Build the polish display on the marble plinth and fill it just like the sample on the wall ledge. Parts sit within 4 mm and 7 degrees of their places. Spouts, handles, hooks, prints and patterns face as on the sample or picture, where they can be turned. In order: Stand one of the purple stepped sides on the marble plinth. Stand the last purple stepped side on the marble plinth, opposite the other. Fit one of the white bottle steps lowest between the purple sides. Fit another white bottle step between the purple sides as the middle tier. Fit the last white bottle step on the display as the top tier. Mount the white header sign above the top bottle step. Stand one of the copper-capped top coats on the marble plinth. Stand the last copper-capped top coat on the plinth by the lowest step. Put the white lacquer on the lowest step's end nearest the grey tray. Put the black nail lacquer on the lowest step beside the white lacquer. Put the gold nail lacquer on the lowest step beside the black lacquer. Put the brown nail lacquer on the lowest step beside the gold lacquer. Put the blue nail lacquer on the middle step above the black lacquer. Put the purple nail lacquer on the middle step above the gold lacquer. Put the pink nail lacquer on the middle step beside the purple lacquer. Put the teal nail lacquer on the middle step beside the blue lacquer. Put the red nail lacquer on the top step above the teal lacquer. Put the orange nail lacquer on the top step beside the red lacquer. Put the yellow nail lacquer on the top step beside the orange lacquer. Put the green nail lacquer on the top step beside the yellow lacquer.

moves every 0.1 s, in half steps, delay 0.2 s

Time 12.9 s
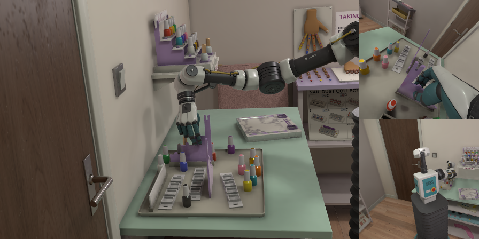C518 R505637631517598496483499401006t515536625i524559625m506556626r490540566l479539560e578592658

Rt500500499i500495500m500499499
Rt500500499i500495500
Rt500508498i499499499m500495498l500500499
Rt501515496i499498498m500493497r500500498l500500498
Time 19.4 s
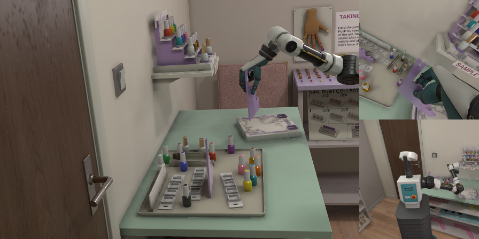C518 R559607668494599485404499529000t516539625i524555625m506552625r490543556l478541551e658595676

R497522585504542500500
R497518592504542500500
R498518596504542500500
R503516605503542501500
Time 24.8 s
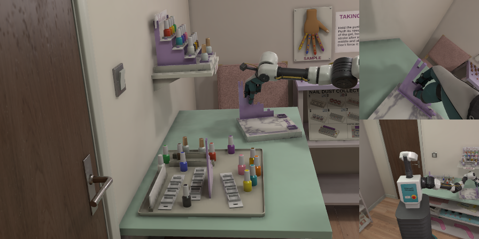C518 R569637739484599499478498597002t516537625i524556626m507553626r490543556l478541551e650596670

Rt499489499i500511500m500514499r500498504l500499501
Rt499492499i500507500m499510500r500499503l501498505
Rt500496499r500498507
Rr500499505
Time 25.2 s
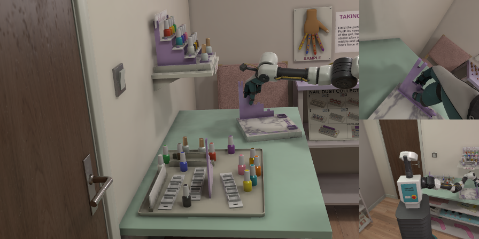C518 R569637739484599499478498597022t515528625i524565626m507565625r490542559l478540553e650597670

Rr500500503l500500502
R505490497r500500502l500500502
R505474497r500500502
R503452496l500500502
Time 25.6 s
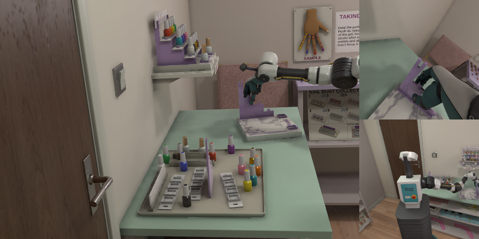C518 R569637739484599499478498597023t515528624i524566626m506566625r490541564l478539557e650597670

R503424496r500500501
R502402495l500500502
R503384494l501500501
R503378489500498500500
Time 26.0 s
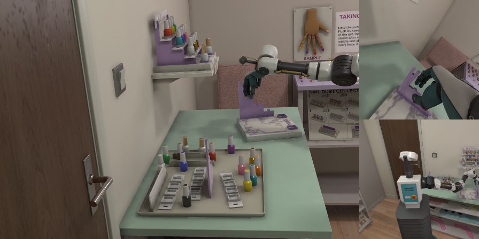C518 R568625739484599499478498597023t515528624i524566626m506566625r490541566l478539559e651593673

R501378484
R498384479500496500500
R493404470499496503500
R490430460499494503500
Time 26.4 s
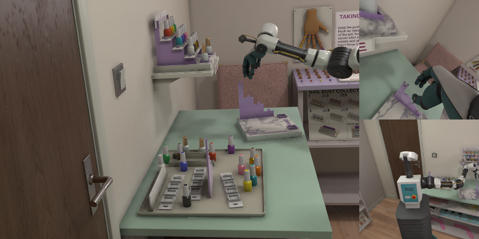C518 R568599736484599498476498597023t515528624i524566626m506566625r490541566l479539559e647585673

R484464445499492503500
R479486425499488503500
R473508406500482504500
R468514392498478505500
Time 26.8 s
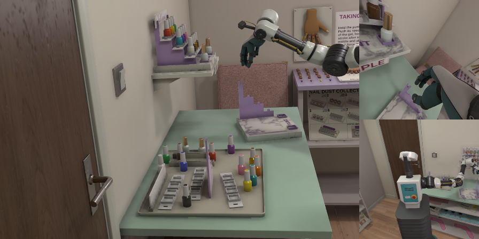C518 R564593727482598497471497596023t515528624i524566626m506566625r490541566l479539559e644585672

R467514386498476505500
R466510384497476504500
R466508384497474504500
R465504387497474504500
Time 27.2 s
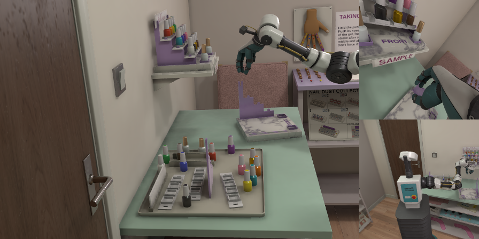C518 R558596705480598494457497590023t515528624i524566626m506566625r490541566l479539559e645593669

R464502385497474504500
R462502385496474505500
R460504385497474504500
R459506388497476504500
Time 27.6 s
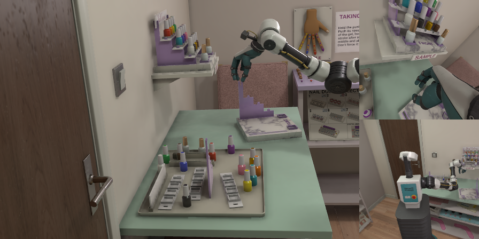C518 R550597683479597489442497582023t515528624i524566626m506566625r490541566l479539559e640600658

R457508389497478504500
R457510392497480504500
R454514391497480504500
R452516392496480502500
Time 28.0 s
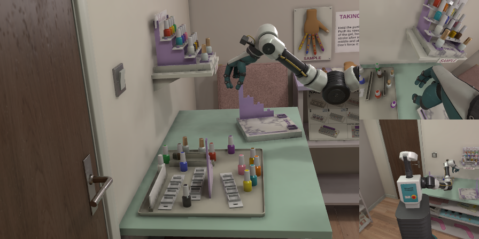C518 R541600661479596484430497572023t515528624i524566626m506566625r490541566l479539559e632604642

R450520393496480502500
R451520395496480502500
R454524395497480504500
R453524394496478502500
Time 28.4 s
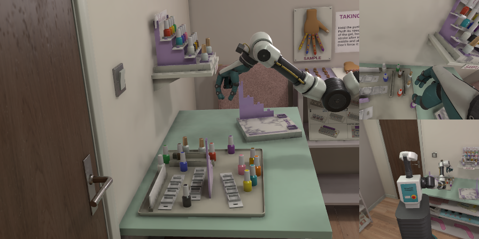C518 R531604640480596479421497562023t515528624i524566626m506566625r490541566l479539559e626605626

R456526394496478502500
R457528392496476502500
R461532392496474502500
R463532391496472502500
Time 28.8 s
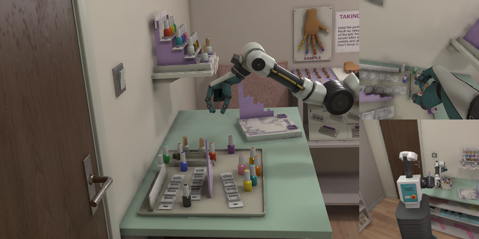C518 R522610619483595474413498549023t515528624i524566626m506566625r490541566l479539559e623602612

R467532391494470501500
R473536392494468501500
R477536397494468501500
R480536406494470501500
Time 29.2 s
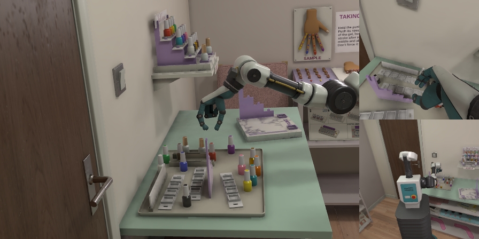C518 R515617597489594468405499530023t515528624i524566626m506566625r490541566l479539559e620598603

R487534428494476501500
R492530455496484502500
R499520480
R501510493
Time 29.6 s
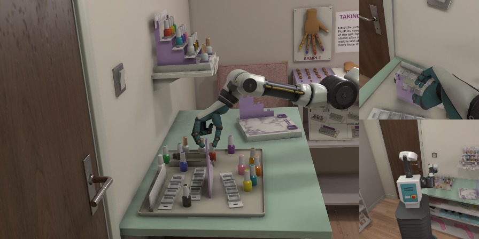C518 R512625582495593463401500513023t515528624i524566626m506566625r490541566l479539559e619593598

R504504498500500500500
hold
hold
hold
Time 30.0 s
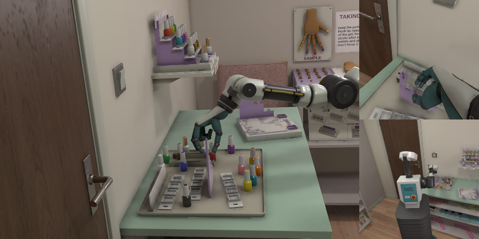C518 R512627582495593463401500513023t515528624i524566626m506566625r490541566l479539559e618592597

hold
hold
R503496501
hold
R503496501
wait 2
R504498498
R503510492
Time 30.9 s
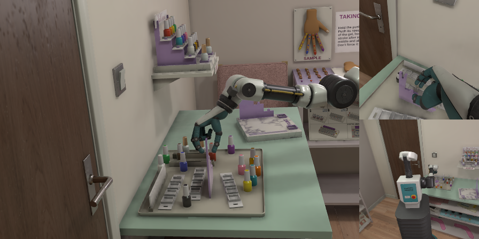C518 R512627582495593463401500513023t515528624i524566626m506566625r490541566l479539559e618592597

R504522486
R504530486500498500500
R503534492
R503532496
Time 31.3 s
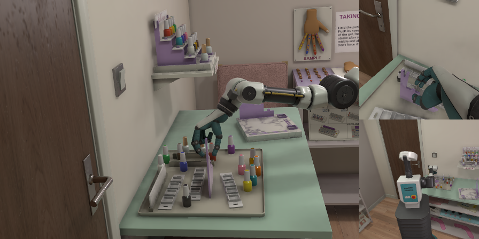C518 R512631580495593463401500512023t515528624i524566626m506566625r490541566l479539559e619593597

R504528498
R504516500
R504504498
hold
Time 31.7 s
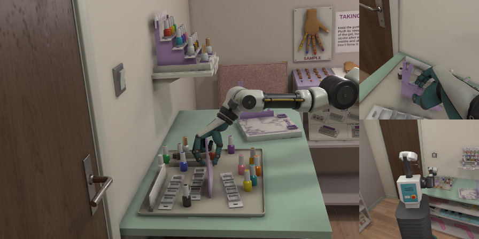C518 R512637580496593463401500512023t515528624i524566626m506566625r490541566l479539559e619593597

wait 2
Rt500504500i500494500m500495500
hold
Rt500504500i500494500m500494500
Rt500504500i500494500m500494500
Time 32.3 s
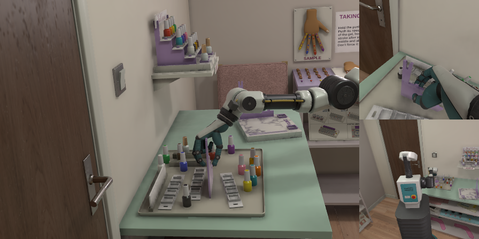C518 R512637580496593463401500512016t515531624i524561626m506562626r490541566l479539559e619593597

Ri500494500m500494500
Rt500504500i500494499m500494499
Rt500504500i500494499m500494499
Rt500504500i500496500m500496500
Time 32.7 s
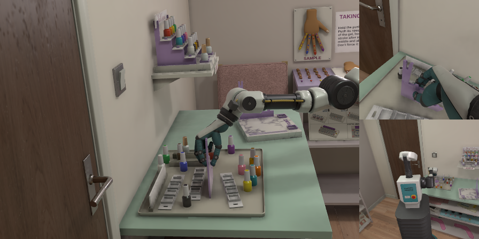C518 R512637580496593463401500512005t515535624i524554626m506555625r490541566l479539559e619593597

Rt500503499i499499499m500499499
Rt501509497i498497498m499497498r500500498l500500498
Rt501515494i498494497m499495496r500500497
Rm499494496l500500497
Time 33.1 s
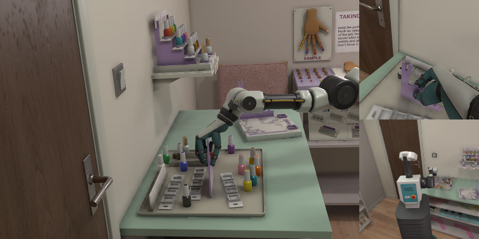C518 R512637580496593463401500512002t515536624i523553625m506553625r490541565l479539559e619593597

Rt501514495i498492497m500493496r500500497
Rm500493497r500500497l501501498
Rr500500497l501501498
Rr500500497l500501498
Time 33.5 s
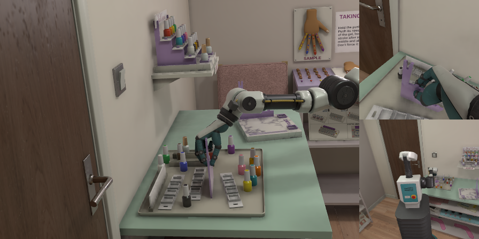C518 R512637580496593463401500512000t515537624i523552625m506553625r490540561l479540556e619593597

hold
R504492500r500501497l500500498
R504478500
R505462504500502500500l500501498
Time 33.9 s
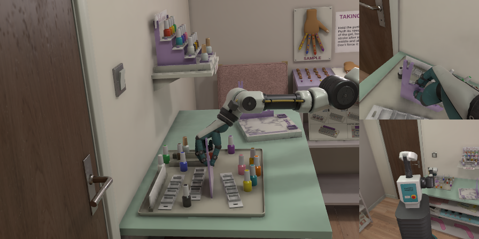C518 R512637580496593463401500512000t515537624i523552625m506553625r491541558l479541553e619593597

R506450520500508500500i499493497r499501499
R511450542500514500500
R522454572501524502500
R534460595503532501500
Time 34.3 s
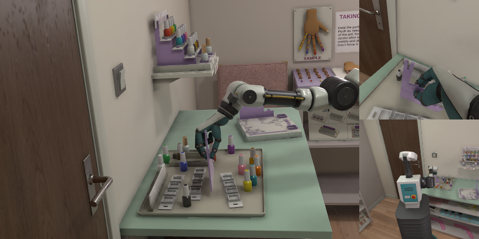C518 R512630584494593463401500517000t515537624i523552625m506553625r490542556l478542551e620595598

R550470603502536499500
R559476603502538499500
R566484599502540499500
R569488597502540499500
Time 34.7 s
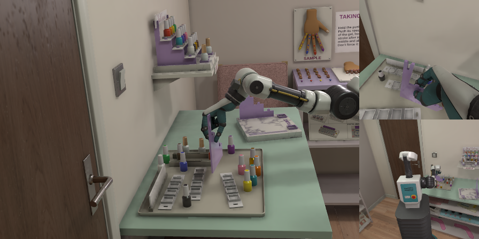C518 R520624604485593466408499539000t515537624i524552625m506553625r490542556l478542551e626607606

R573492595502540499500
R574494597502538499500
R573492595504538498500
R571492596504540498500
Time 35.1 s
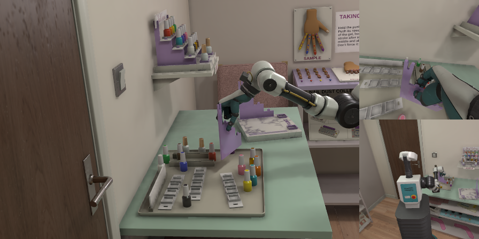C518 R533623623477593472422499562000t515537624i524552625m506553625r490542556l478542551e635617616

R571490596501540497500
R569490597501540497500
R568488600501540497500
R566488599504538498500
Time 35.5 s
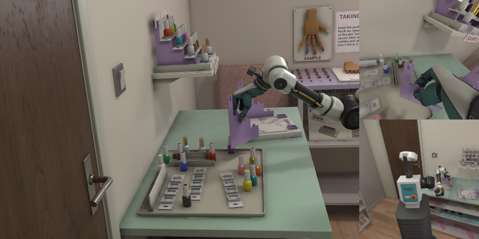C518 R547621643471594480441499581000t515537624i524552625m506553625r490542556l478542551e643621630

R563490598504538498500
R563492598501538497500
R564500600501540497500
R562504601501540497500
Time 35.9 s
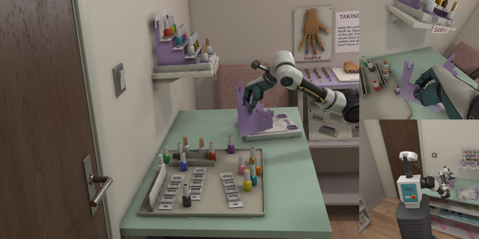C518 R559620663468594489464498593000t515537624i524552625m506553625r490542556l478542551e651620647

R557512595501536497500
R549516585501532497500
R537524562502524499500
R526526541502518499500
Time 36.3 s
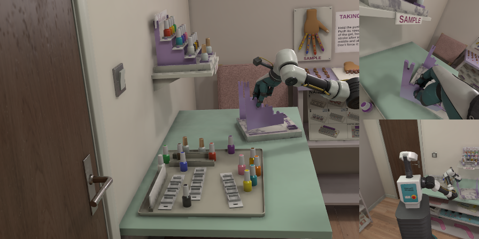C518 R571624684468595498491498600000t515537624i524552625m506553625r490542556l478542551e661613664

R514520518
R506510506
hold
R501500497
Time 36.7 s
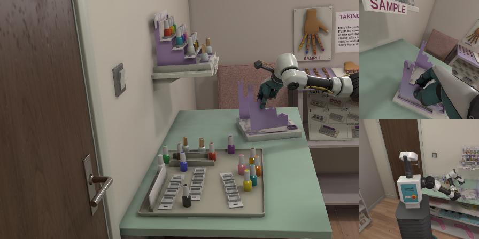C518 R573628688468595501496498600000t515537624i524552625m506553625r490542556l478542551e665611668

hold
hold
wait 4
R500496496
hold
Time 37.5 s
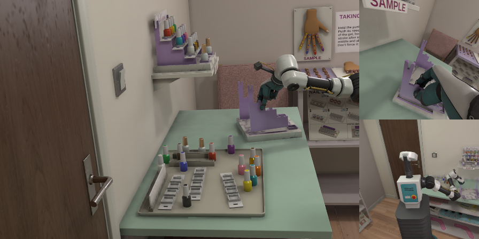C518 R573628688468595501496498600000t515537624i524552625m506553625r490542556l478542551e665611668

hold
hold
Rt502514495m499492496r500501499
hold
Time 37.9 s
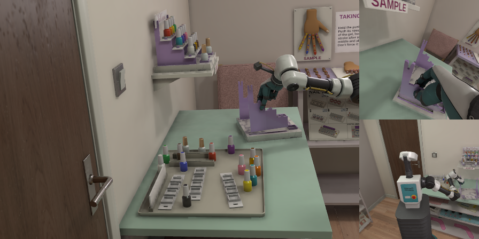C518 R573628688468595501496498600000t515537624i524552625m506553625r490542556l478542551e665612667

hold
R501498497502502499500
R498502496504504495500
R497506495504504495500
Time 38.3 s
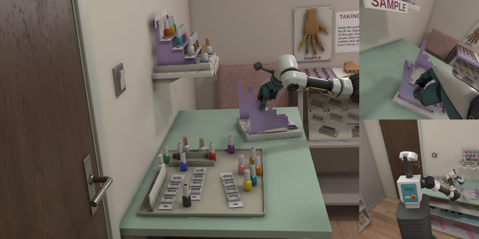C518 R573628688468595501496498600000t515537624i524552625m506552625r490543556l478542551e665612667

R498506496
R499506498
R499506498
R498508496
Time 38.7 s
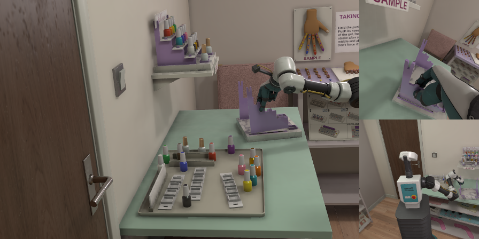C518 R572630687471596503498496600000t515537624i524552625m506552625r490543556l478542551e663615663

R494506497
R492504497
R496504497501500502500
R504506498500500504500
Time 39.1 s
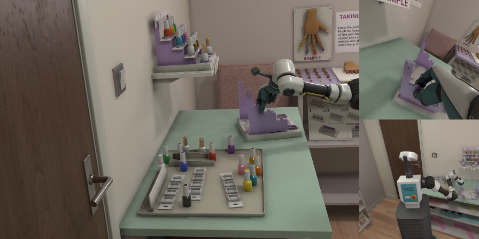C518 R571632687471596503498496600000t515537624i524552625m506552625r490543556l478542551e661616661

R508506498499500507500
R509506500499500507500
R509506500501500506500
R508508498500500504500
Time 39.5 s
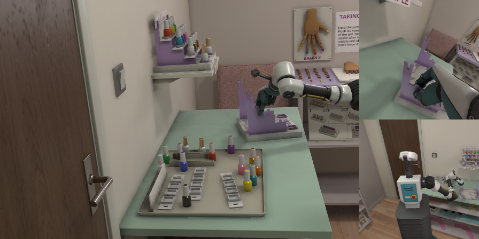C518 R571634687468595503498496600000t515537624i524552625m506552625r490543556l478542551e665616662

R506508499500500504500
R504506498
R504504498
hold
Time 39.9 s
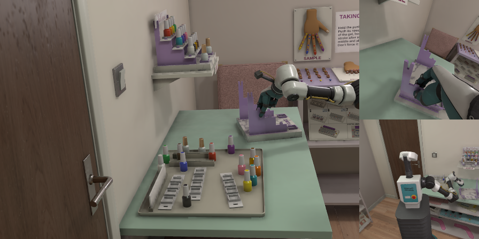C518 R572636687465593503498496600000t515537624i524552625m506552625r490543556l478542551e667616664

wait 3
Rt501507498i499497499m500496498
R502494499t499500500i500499500m500499500
R501492497t500498500i500502500m500502500
R501488497t500496500i500504500m500504500
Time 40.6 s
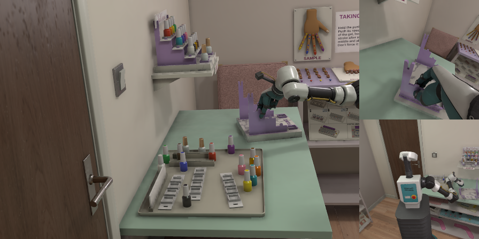C518 R572637687464593503498496600001t515537624i523552625m506553625r490543556l478542551e668616664

R501476497t500490500i501512500m500514500r500499502l500499501
R503464496t500478500i500521500m500524500r500497503l500498504
R506450486499496498500t500484500i500521500r500498506l500499503
R510442472501490497500r500499504l501499506
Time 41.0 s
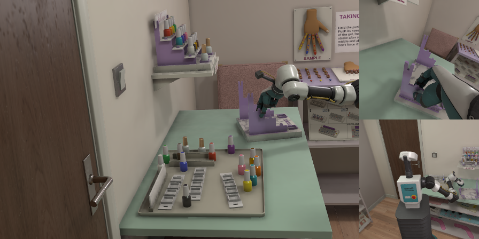C518 R572634687464593503498496600018t515528624i524561625m506563625r490542557l478541552e667615665

R515444447500482496500l501499504
R517456425499474494500t500499500r500500502l501499504
R510472411501466493500r500500502
R496486407503460492500r500500502
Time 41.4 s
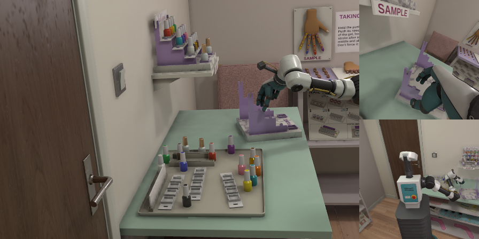C518 R574624681466594500490496599048t515515624i524578625m506578625r490540562l479539558e666613666

R476498411502458490500r500500502
R457506419502458490500r500500502
R442512424503460492500
R434518426503460492500
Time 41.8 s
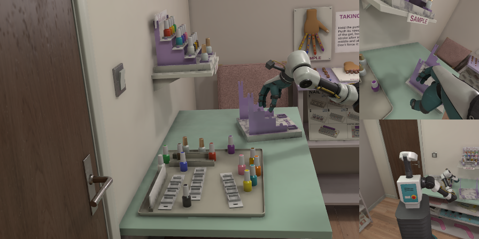C518 R572623663473596493464496593049t515515624i524579625m506579625r490540565l479539560e661622653

R429518429505460493500
R426518428505458493500
R427518421505458493500
R428516416506460494500
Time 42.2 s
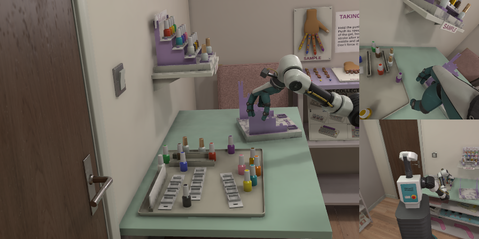C518 R557627647482598489437497577049t515515624i524579625m506579625r490540566l479539560e649625634

R434514408506460494500
R436512400506460494500
R442512395507460496500
R449514391507460496500
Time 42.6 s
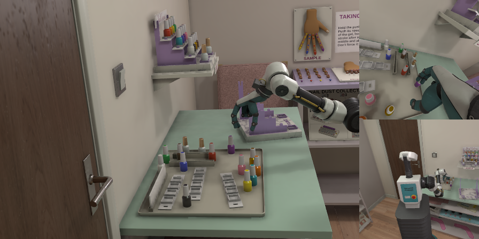C518 R545631632490599489420498560049t515515624i524579625m506579625r490540566l479539560e640621618

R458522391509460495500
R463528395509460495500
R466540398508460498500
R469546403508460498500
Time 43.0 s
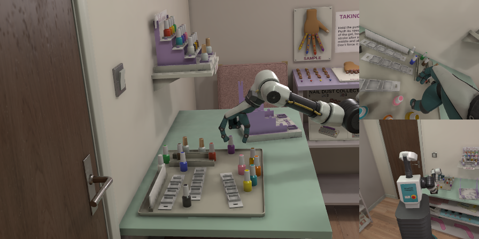C518 R536635611496600492407499536049t515515624i524579625m506579625r490540566l479539560e634616603

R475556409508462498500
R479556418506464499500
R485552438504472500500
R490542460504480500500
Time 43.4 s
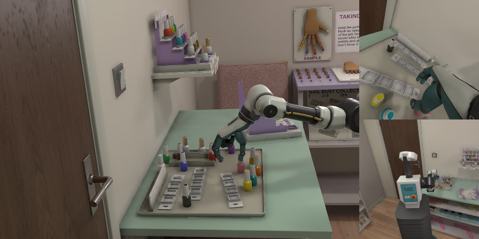C518 R529645593500600498400500509049t515515624i524579625m506579625r490540566l479539560e632612594

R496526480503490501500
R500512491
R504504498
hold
